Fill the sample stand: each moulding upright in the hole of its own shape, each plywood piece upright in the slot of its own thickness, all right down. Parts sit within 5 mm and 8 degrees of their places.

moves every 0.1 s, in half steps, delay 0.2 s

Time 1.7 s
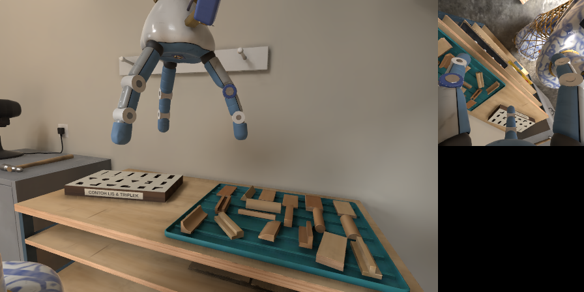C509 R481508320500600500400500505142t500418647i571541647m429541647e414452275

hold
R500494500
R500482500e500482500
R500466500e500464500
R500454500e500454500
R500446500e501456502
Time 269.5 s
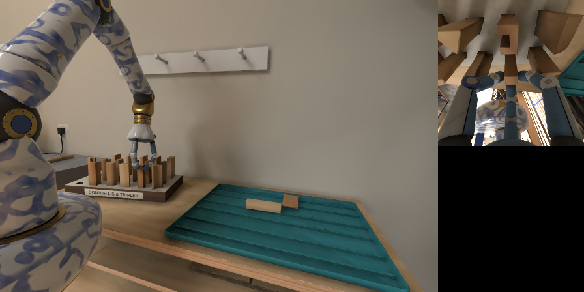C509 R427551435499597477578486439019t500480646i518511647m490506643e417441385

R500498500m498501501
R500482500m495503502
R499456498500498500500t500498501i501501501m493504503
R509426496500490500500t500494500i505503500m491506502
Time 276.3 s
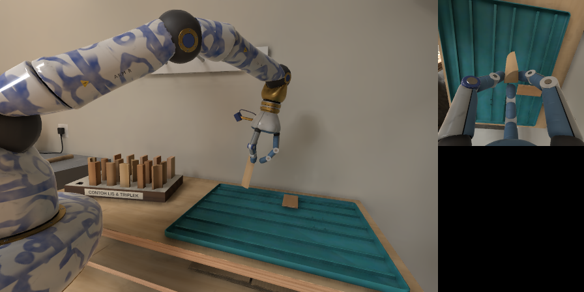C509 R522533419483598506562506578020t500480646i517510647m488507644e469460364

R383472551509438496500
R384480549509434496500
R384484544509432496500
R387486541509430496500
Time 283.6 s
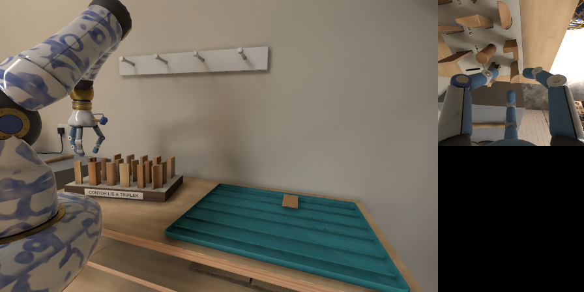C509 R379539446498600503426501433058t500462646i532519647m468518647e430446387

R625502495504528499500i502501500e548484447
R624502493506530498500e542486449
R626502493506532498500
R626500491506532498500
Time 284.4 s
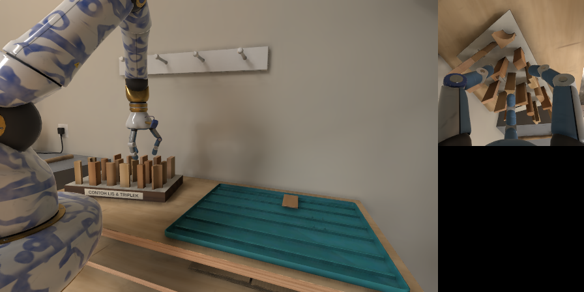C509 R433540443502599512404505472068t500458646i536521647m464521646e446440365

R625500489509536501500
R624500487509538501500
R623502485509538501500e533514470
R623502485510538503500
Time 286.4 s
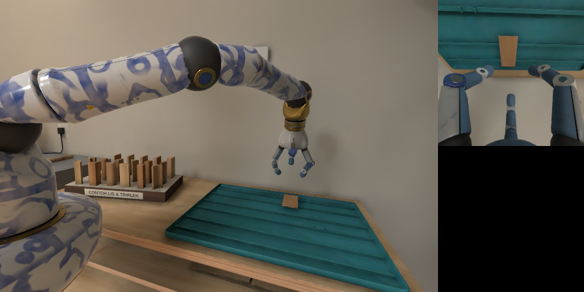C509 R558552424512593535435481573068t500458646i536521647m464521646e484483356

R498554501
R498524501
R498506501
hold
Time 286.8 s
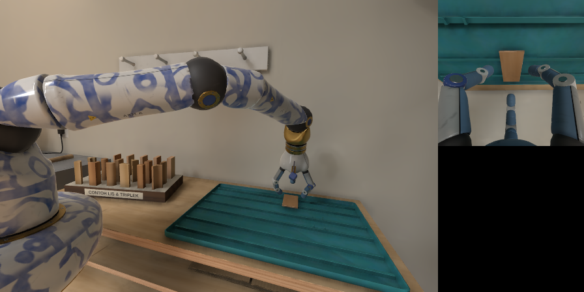C509 R558564424512593535435481574068t500458646i536521647m464521646e486489355

hold
R498512501
R497526503
R499536503
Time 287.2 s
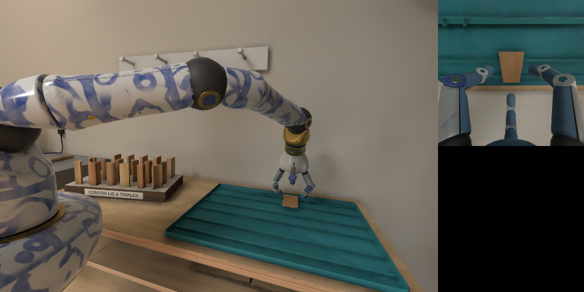C509 R558565424513593535435481574068t500458646i536521647m464521646e486489355

R498540501
R498534501501500497500
R498524501
R500512500
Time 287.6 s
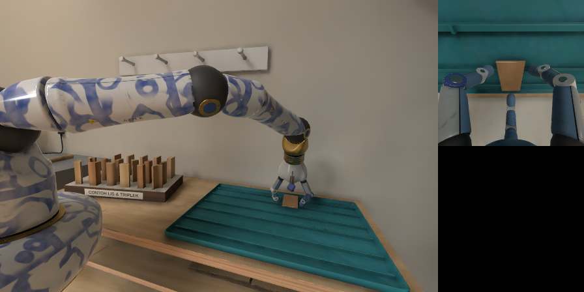C509 R558573424513593535435481574068t500458646i536521647m464521646e487493355

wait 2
Rt500502500i498498500m502499500
Rt500505500i496497500m504498500
hold
Rt500505500i496497500m504498500
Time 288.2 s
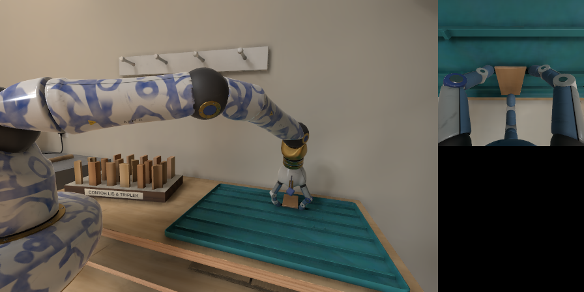C509 R558574424513593535435482574067t500459646i536521646m464521646e487493355

Rt500504500i496497500m504497500
Rt500501500i499499500m501499500
hold
hold
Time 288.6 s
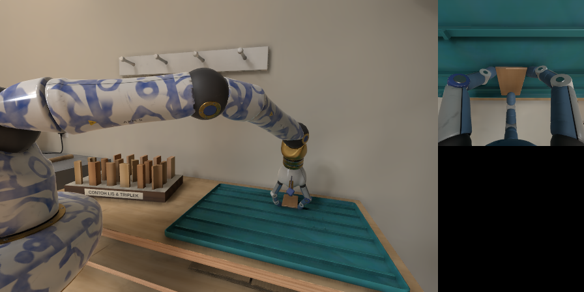C509 R558575424513593535435482574057t500464647i532519647m469518647e487494355

R500500500
Rt500502500i499498500m501500500
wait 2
R500486500t500501500
R500468500
R501452502506500498500
R503446507510500498500
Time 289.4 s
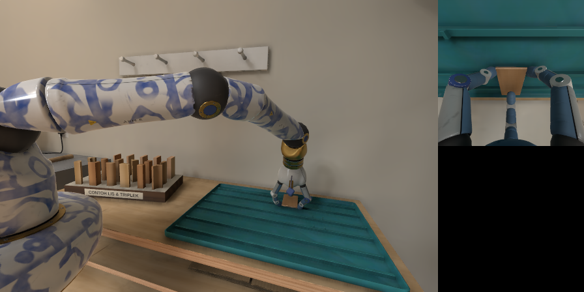C509 R558574424513593535435482574057t500464647i532519647m469518647e487493355

R507446517512500497500
R509450529513500495500
R512452536515500494500
R514454535515500494500
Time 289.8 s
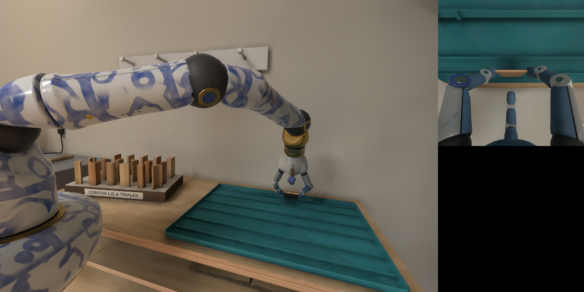C509 R558563426515590540435479573057t500464647i532519647m469518647e486488353

R512452530511500496500
R506448521507500497500
R503452512
R501460504
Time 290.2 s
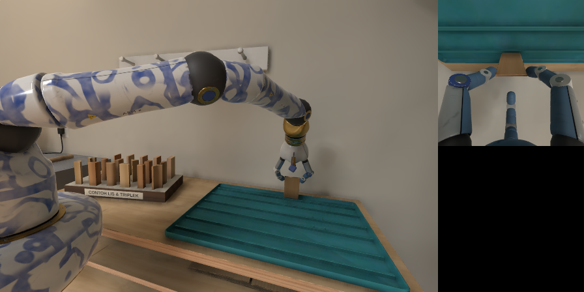C509 R561553434518585549434474570057t500464647i532519647m469518647e486486354

R503476501
R500492500
hold
hold
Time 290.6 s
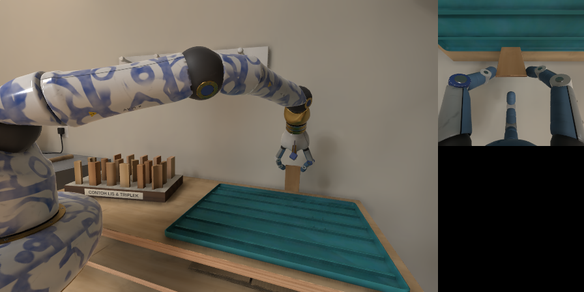C509 R562544435519585550434474570057t500464647i532519647m469518647e485484356

R494484500t500502499i496498499m502499499
R483464505t500504499i494497499m504497499
R453448512497494499500t500505499m505497499
R421444519494488496500t500505499i494496498
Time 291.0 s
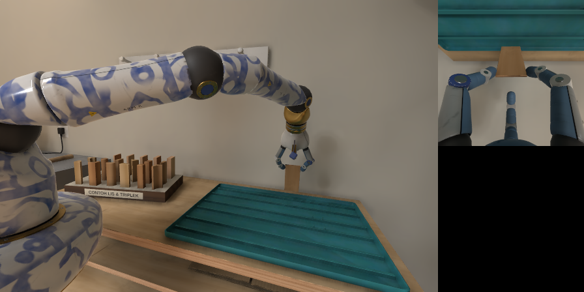C509 R561543435519585550434474570056t500464647i532519647m469518646e484483355

R397452524491482495500t500506499i495495498m503498499e466418475
R384462527490478496500t500505499e461426483
R380474529487476494500i496494499e459434495
R377480532487472494500
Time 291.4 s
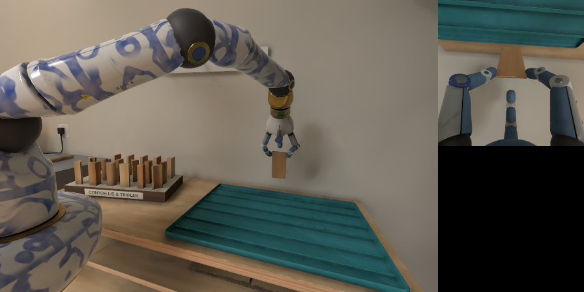C509 R546533439518586548428478566051t500465646i529520646m474515645e479468351

R377482532487470494500
R376482530485468495500
R376484530485466495500i496493498
R377484532485464495500
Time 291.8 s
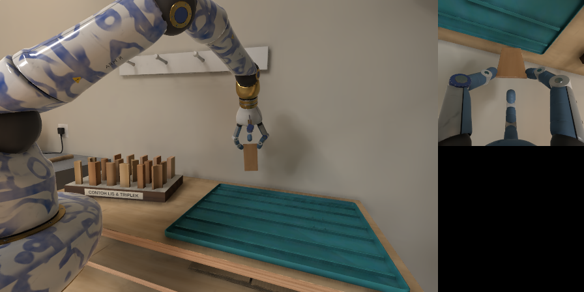C509 R518528446513590543414489550050t500465646i529520646m475514645e468452352

R379484531485464495500
R378484529485462495500
R378484529486460497500e476488527
R379482531486460497500e480494530
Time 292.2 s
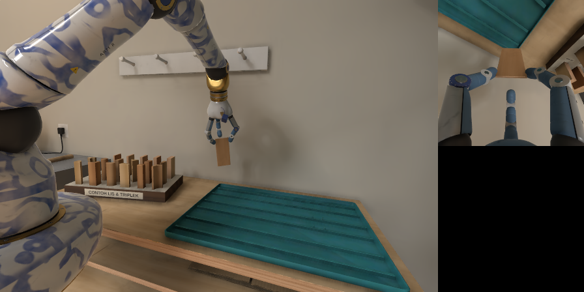C509 R495525452508593536405496530050t500465647i530519646m475514645e461447355

R379484531487460499500i497493499
R377484532488460498500
R379484531489460500500
R378484529489458500500
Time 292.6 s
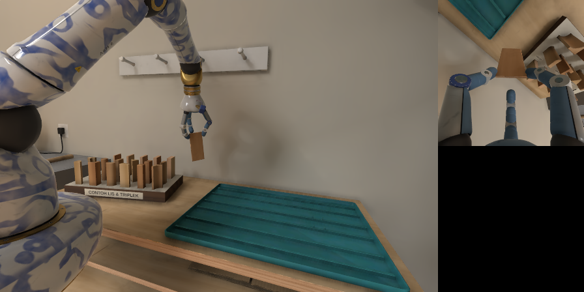C509 R468521458501596528400501502050t500465647i530519646m475514645e456445361

R379484531490460502500
R379484531492460501500
R379484531493462503500
R378484529493462503500e473524561
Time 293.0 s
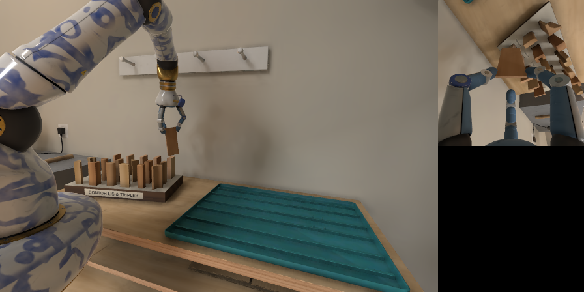C509 R439518465494598519405500469050t500465647i531519647m475514645e449447374

R380486529493464505500
R381486530495466504500
R379486531495468504500
R378488529498470505500
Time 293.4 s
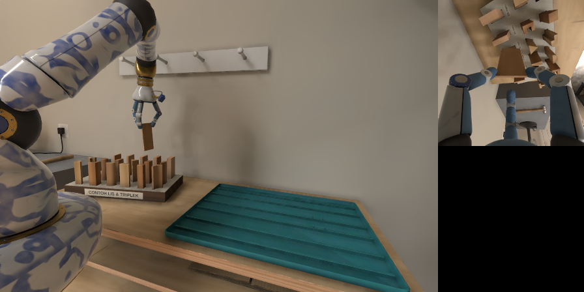C509 R413514471488599511417496444050t500465647i531519647m475514645e441452388

R378502529498472505500
R382518528498474505500
R393546528498478505500
R408572524500482504500
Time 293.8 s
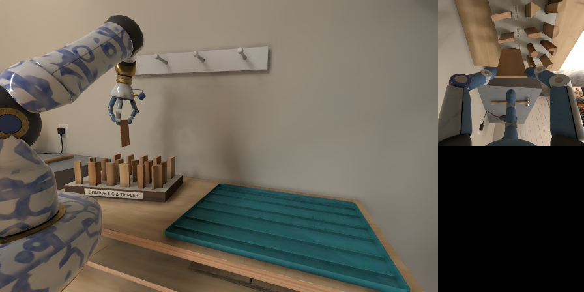C509 R390513477484599505430492429050t500465647i531518647m475514645e430457398

R434592518e475552536
R460602512
R481588506
R492562501
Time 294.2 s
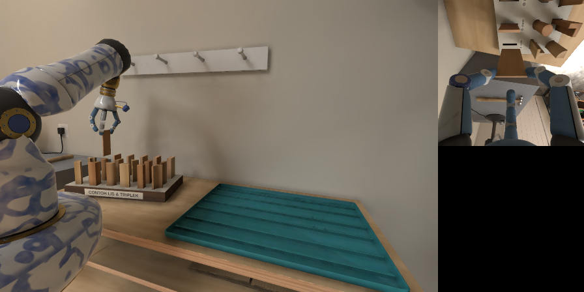C509 R369530482481598501440489421050t500465647i531518647m475514645e419470410

R500530500
hold
R502500499
hold
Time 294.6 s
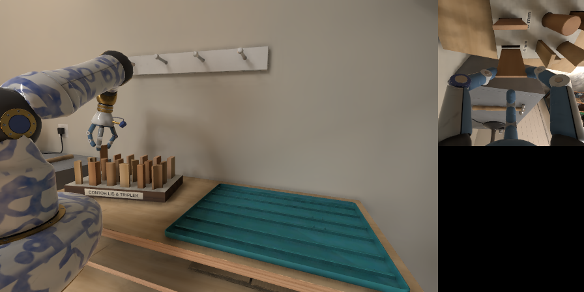C509 R367541482481598502440490421050t500465647i531518647m475514645e419473411

hold
R500502500
R500506500
R499508498
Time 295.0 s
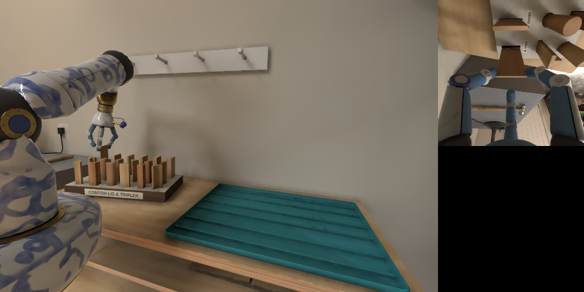C509 R367541482481598502440490421050t500465647i531518647m475514645e420473411

R502508499
R502508499
R500508500
R500506500
